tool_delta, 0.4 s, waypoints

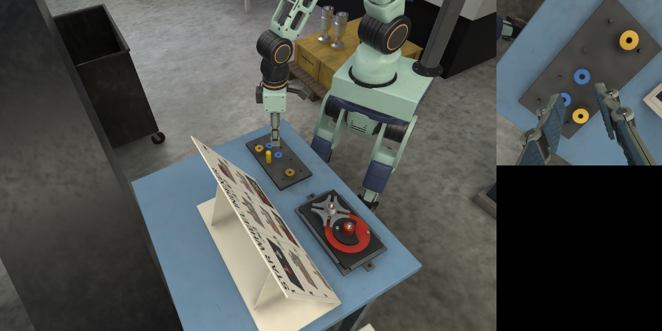R 35 675 703, 0 100 -1, -9 -1 -100, 40. Base. Camera 1655, -5 76 65, 100 7 0

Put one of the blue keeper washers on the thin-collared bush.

R478468532501500504500 B500500500
